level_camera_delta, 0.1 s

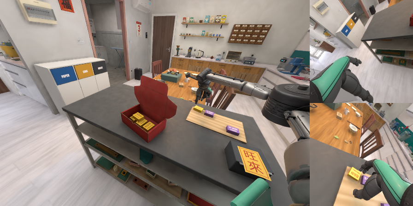R 327 349 624, -3 100 -3, 69 4 72, 59, tips 15 10 124, 24 84 125, 6 84 126, -10 40 66, -21 39 59. L -466 255 120, 0 100 0, 42 0 -91, 96, tips 15 12 123, 23 -106 124, 6 -106 125, -10 -40 66, -22 -39 60. Base. Head -25 25. Camera 463, 3 53 85, 100 -6 0

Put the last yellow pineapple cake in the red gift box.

R525519529502500497501i500500500m500500500r500500499l501500500 L500500500t500500500i499500500m500500500r500500500l500501500 B500500500
